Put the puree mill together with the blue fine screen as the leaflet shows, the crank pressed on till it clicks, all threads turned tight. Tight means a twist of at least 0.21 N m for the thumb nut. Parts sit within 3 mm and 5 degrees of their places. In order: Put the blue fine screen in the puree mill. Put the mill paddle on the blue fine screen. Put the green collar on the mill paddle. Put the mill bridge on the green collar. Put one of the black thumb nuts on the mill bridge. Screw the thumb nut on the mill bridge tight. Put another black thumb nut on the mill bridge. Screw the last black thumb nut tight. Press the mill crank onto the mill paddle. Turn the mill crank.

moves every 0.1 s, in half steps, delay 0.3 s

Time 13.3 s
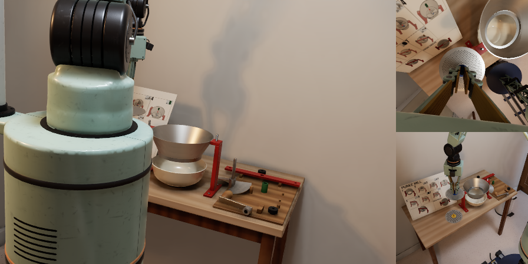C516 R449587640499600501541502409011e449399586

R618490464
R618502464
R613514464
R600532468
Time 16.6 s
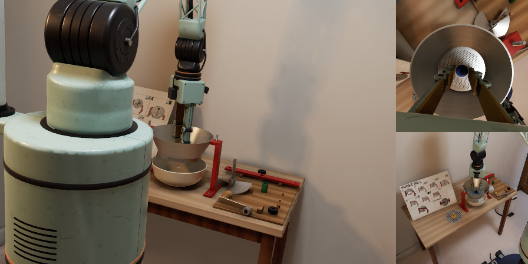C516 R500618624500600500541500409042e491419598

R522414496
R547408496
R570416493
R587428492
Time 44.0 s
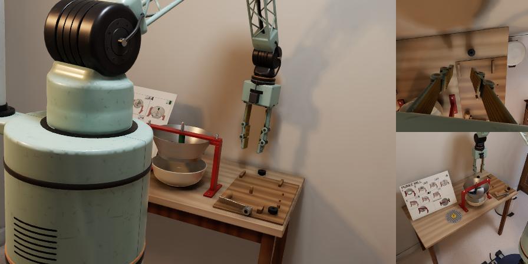C516 R570623658498600498584500446054e530443597

R525534510506488495500
R511518504
hold
hold
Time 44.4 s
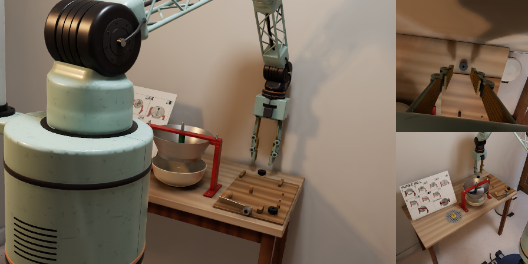C516 R581635663498600498593501464054e538460600

hold
R500518500500500500500
R501534502
R501546502
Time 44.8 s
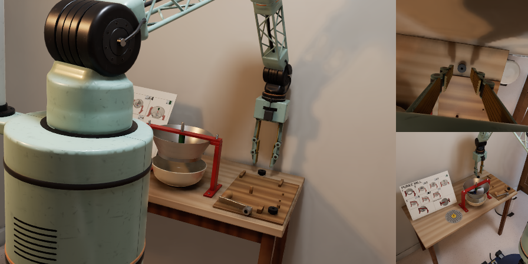C516 R582636663500600500594500465054e539461600

R500542500
R500532500
R500520500
hold
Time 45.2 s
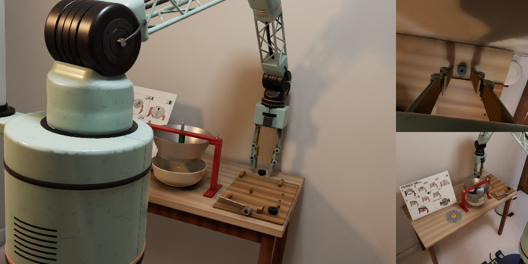C516 R582643663500600500594500465055e540466602

R500500500
hold
R500500500500500500460
R500500500500500500460
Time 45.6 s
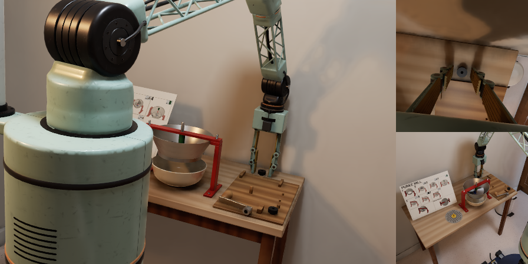C516 R582647663500600500594500465054e541469603

R500500500500500500460
hold
R500500500500500500460
R500500500500500500469
hold
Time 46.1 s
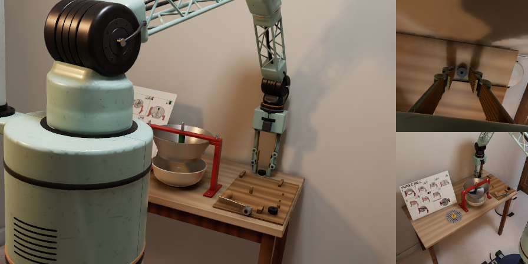C516 R582647663500600500594500465036e541469603

hold
R498466501500496500500
R491432500500490500500
R465408492500472500500
R439412483498452501500
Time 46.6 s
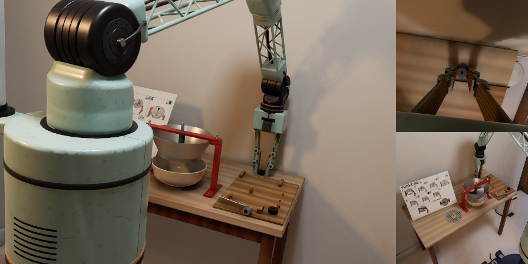C516 R582647663500600500594500465030e541469603

R419416479496438502500
R412416478496432502500
R407424478495428503500
R406428479495426503500
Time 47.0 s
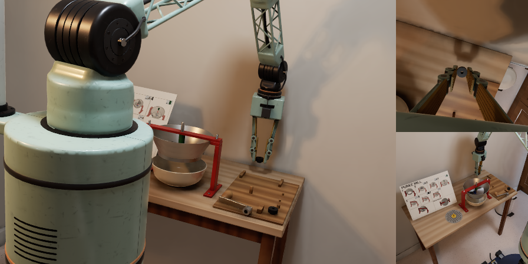C516 R576631662501600502599499484030e535453599

R405430477495422503500
R402432476495418503500
R401434474495414503500
R399436475495414503500
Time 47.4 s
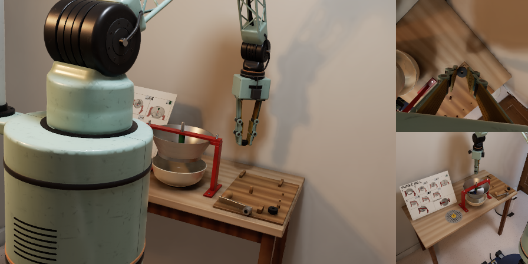C516 R557614657502600502594498535030e521433596

R399440475495414504500
R398440476495412504500
R395444475495412504500
R394446473495412503500
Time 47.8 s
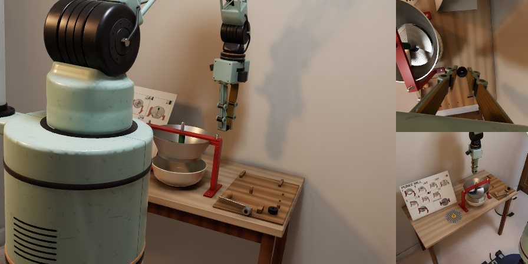C516 R536600652502600502556497583030e507417591

R391450472495414503500
R391454472495416503500
R390462473497420504500
R387470472497422504500
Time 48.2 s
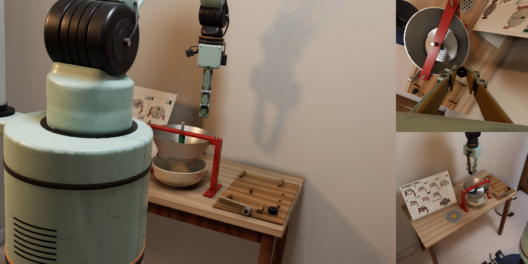C516 R515588647502600502496498600030e492404585

R384484471497426504500
R385500473495430504500
R405530477495440504500
R428554483497450504500
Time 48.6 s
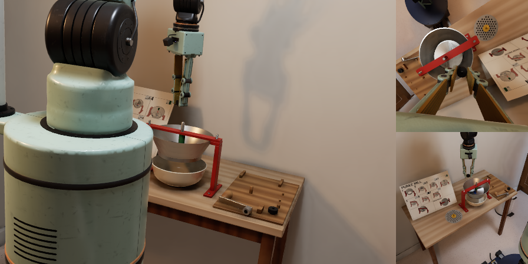C516 R492580641502600501441500581030e476395579

R458560491500464504500
R482548495500476504500
R496526497500488504500
hold
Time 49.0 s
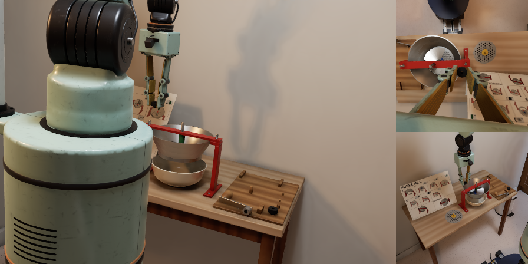C516 R472584636502600500412501547030e464395581

R500500500500500500500
hold
hold
R500510500
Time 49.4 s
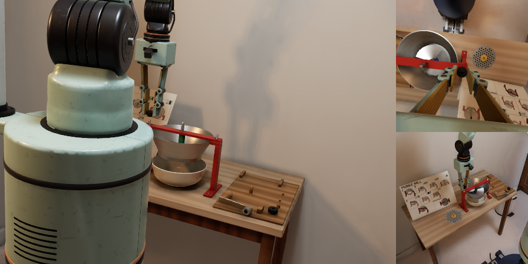C516 R470591635499600500407500537030e465399586

R500520500
R500526500
R500526500
R500524500
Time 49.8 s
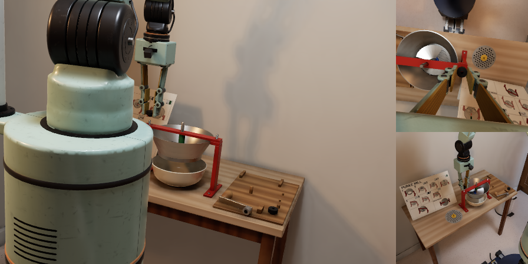C516 R470591635500600500407500537030e465400586

R500520500500506500500
R500510500500534500500
R500504500500564500500
R500504500500582500500
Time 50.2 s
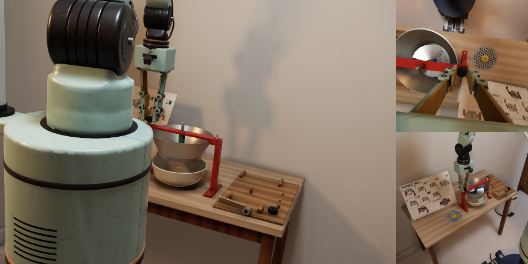C516 R470597635500600500407500537030e465403590

R500504500500584500500
R502504499500584500500
R502504499500586500500
R502504499500586500500
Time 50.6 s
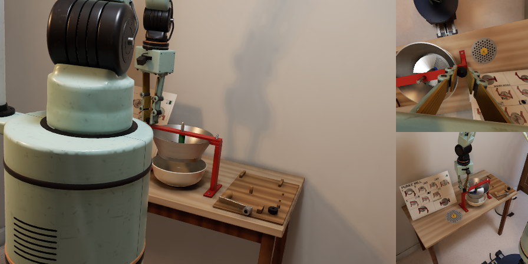C516 R470598635500600500429500570030e465404591

R500504500500584500500
R500504500500584500500
R502502499500584500500
R502502499500586500500
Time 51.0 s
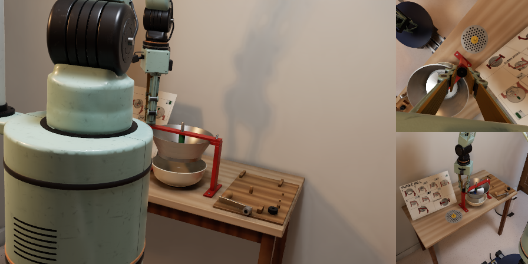C516 R470598635500600500483500598030e465404591

R502502499500586500500
R500502500500584500500
R500502500500584500500
R500502500500584500500
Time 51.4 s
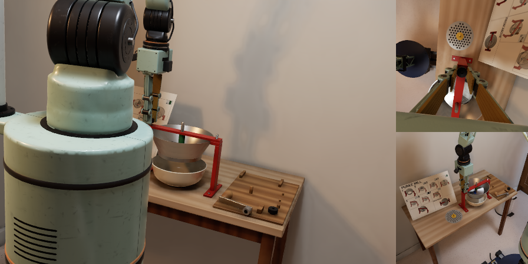C516 R470598635500600500543500590029e465404591

R502502499500586500500
R502502499500586500500
R500502500500584500500
R500502500500584500500
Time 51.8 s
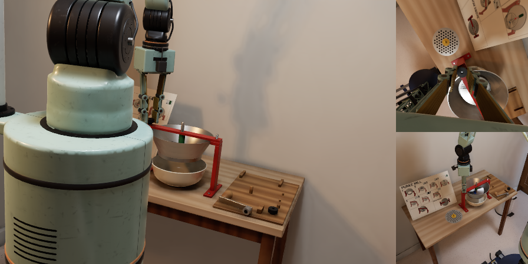C516 R470598635500600500587500549029e465404591

R500502500500586500500
R500502500500584500500
R500502500500584500500
R500502500500584500500
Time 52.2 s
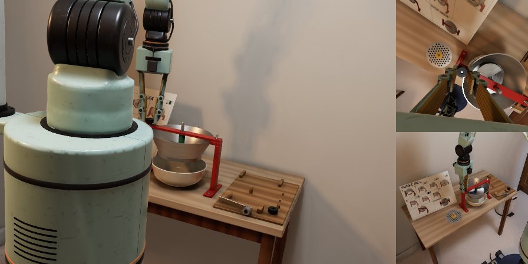C516 R470598635500600501599500489029e465404591

R500502500500584500500
R500502500500586500500
R500502500500586500500
R500502500501584502500
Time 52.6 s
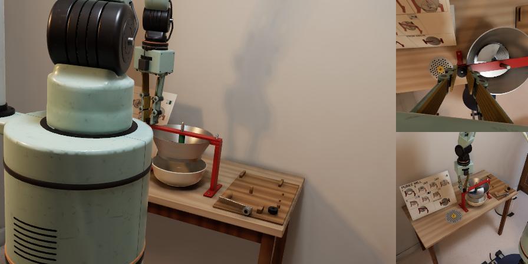C516 R470598635500600500575500434029e465404591

R500502500501584502500
R500502500501584502500
R500502500500584500500
R500502500500584500500
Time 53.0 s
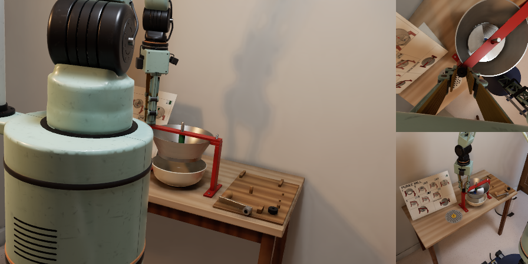C516 R470598635501600500522500402029e464404591

R500502500500584500500
R500502500501584502500
R500502500500584500500
R500500500500582500500
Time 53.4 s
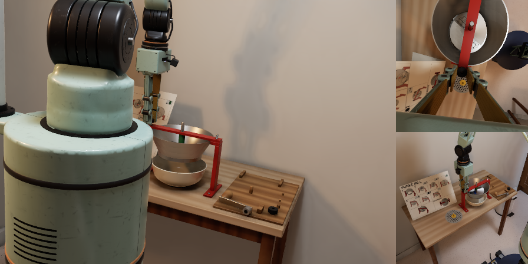C516 R470598635501600500461500408029e464404591

R500500500500574500500
R500500500500562500500
R500500500500536500500
hold
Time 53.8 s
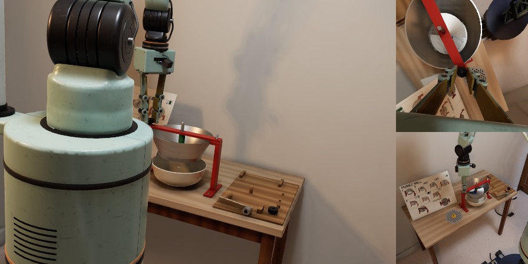C516 R470598635500600500415500447029e465404591

hold
R500500500500500500515
hold
hold
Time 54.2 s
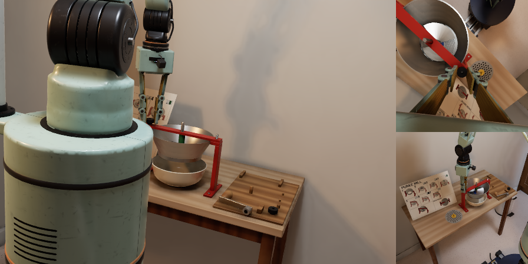C516 R470598635500600500403500474029e465404591

hold
R500500500500496500500
R500500500500470500500
R500500500500438500500
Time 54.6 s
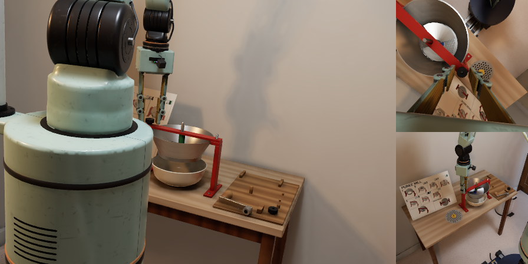C516 R470598635500600500403500474044e465404591

R500500500500420500500
R500500500500416500500
R500500500500416500500
R500500500500416500500
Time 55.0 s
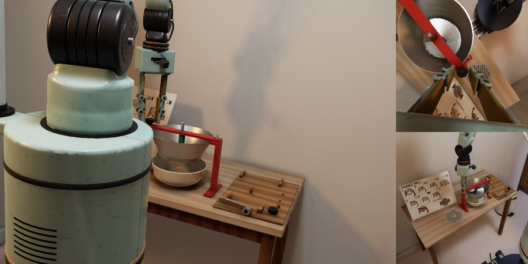C516 R470598635500600500412500453044e465404591

R500500500500416500500
R500500500500416500500
R500500500500416500500
R500500500500416500500
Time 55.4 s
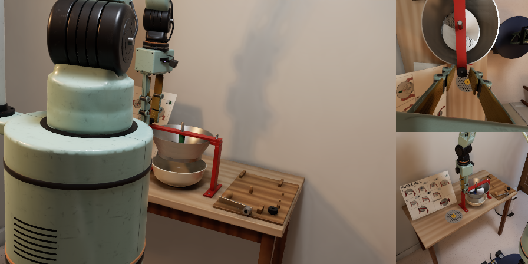C516 R470598635500600500455500411044e465404591

R500500500500416500500
R500500500500418500500
R500500500500418500500
R500500500500416500500
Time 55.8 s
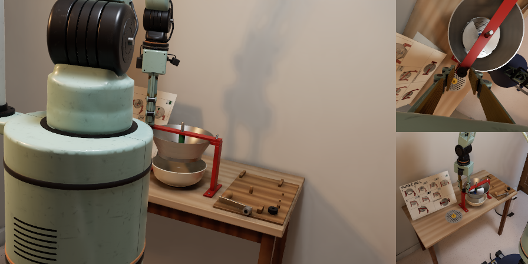C516 R470598635500600500516500401044e465404591

R500500500500416500500
R500500500500416500500
R500500500500416500500
R500500500500418500500
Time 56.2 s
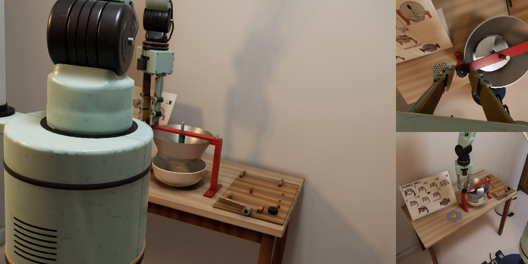C516 R470598635500600500570500429044e465404591

R500500500500418500500
R500500500500416500500
R500500500500416500500
R500500500500416500500
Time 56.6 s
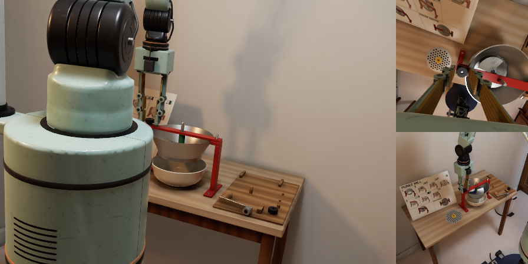C516 R470598635500600500599500483044e465404591

R500500500500416500500
R500500500500418500500
R500500500500418500500
R500500500500416500500
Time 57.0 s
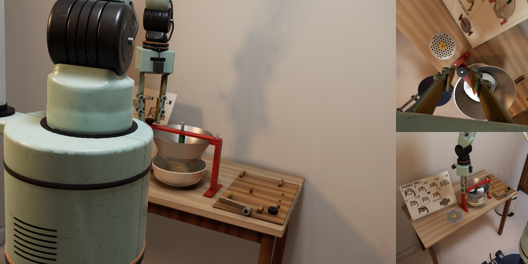C516 R470598635500600500590500543044e465404591

R500500500500416500500
R500500500500416500500
R500500500500418500500
R500500500500426500500
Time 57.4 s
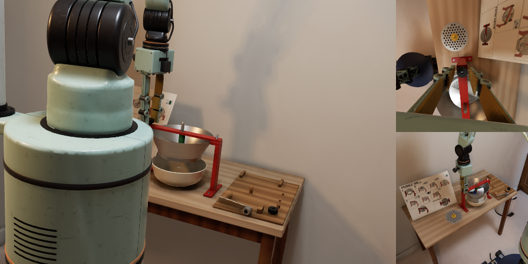C516 R470598635500600500548500588044e465404591

R500500500500438500460
R500500500500462500460
R500500500500486500460
R500500500500498500462
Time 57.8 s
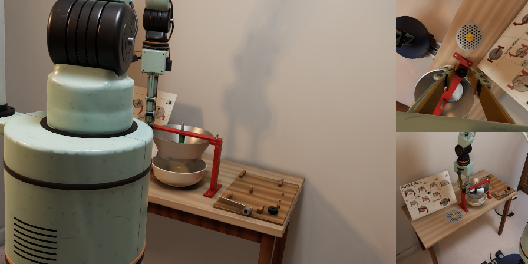C516 R470598635500600500491500600044e465404591

hold
hold
R500498500500504500500
R500500500500532500500
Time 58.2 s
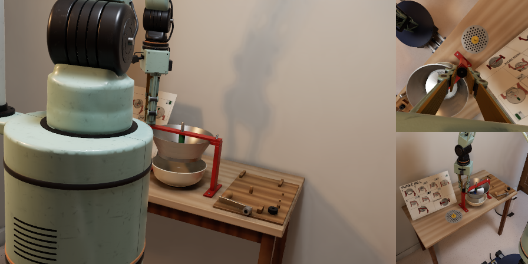C516 R470598635500600500474500596029e465404591

R500500500500564500500
R500500500500580500500
R500500500500584500500
R500500500500584500500
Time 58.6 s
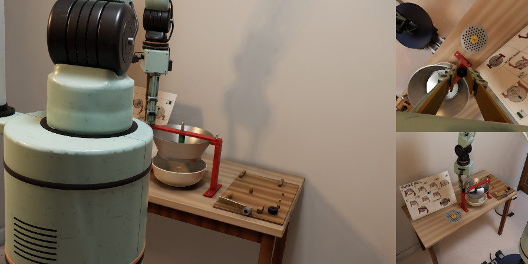C516 R470598635500600500482500598029e465404591

R500500500500584500500
R500500500500584500500
R500500500500582500500
R500500500500582500500
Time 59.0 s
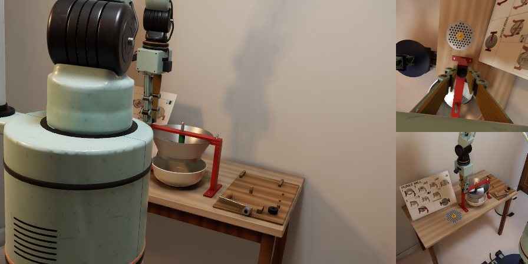C516 R470598635500600500542500591029e465404591

R500500500500584500500
R500500500500584500500
R500500500500584500500
R500500500500584500500
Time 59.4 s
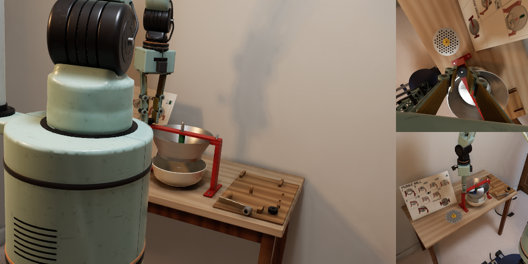C516 R470598635500600500587500550029e465404591

R500500500500584500500
R500500500500584500500
R500500500500582500500
R500500500500582500500
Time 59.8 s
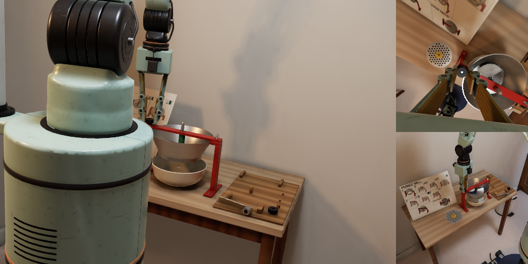C516 R470598635500600500600500490029e465404591

R500500500500584500500
R500500500500584500500
R500500500500584500500
R500500500500584500500
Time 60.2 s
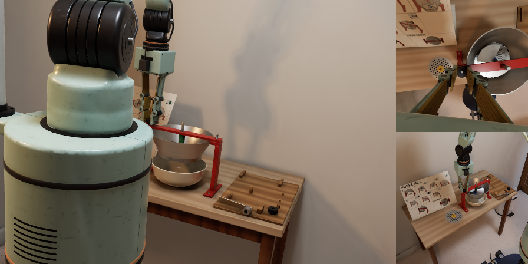C516 R470598635500600500576500435029e465404591

R500500500500584500500
R500500500500584500500
R500500500500584500500
R500500500500582500500
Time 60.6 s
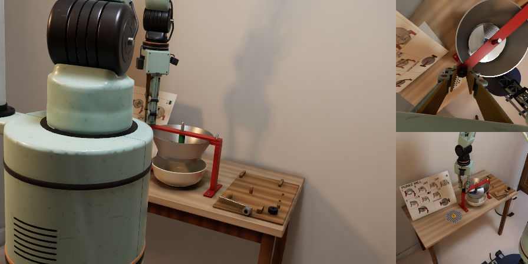C516 R470598635500600500523500403029e465404591

R500500500500582500500
R500500500500584500500
R500500500500584500500
R500500500500582500500
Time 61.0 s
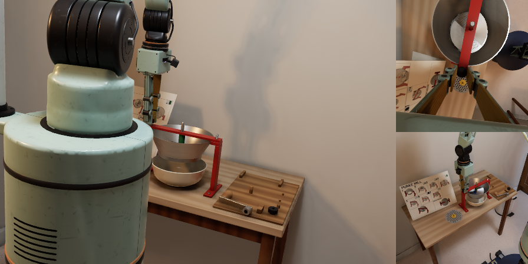C516 R470598635500600500463500407029e465404591

R500500500500576500500
R500500500500564500500
R500500500500538500500
R500500500500514500500
